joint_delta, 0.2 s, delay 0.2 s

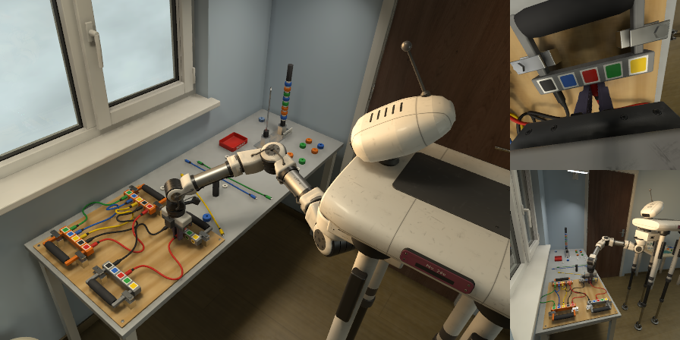R joints 31 98 -109 88 -81 72 145, 794 98 46, 0 -1 -100, -100 2 0, 12. Torso joints 580. Base. Camera 6 824 1155, 44 -67 -60, -81 -59 7

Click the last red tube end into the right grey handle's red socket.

R499500500500500500500515 B500500500
